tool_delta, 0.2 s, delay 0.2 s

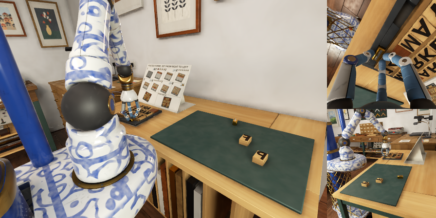R -197 332 778, -1 100 1, 60 0 80, 17, tips 0 -28 150, 10 6 147, -8 7 145. Base. Camera 372, -3 36 93, 100 7 0

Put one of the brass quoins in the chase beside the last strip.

R500500501500500500510t500493500i504503501m498503500 B500500500
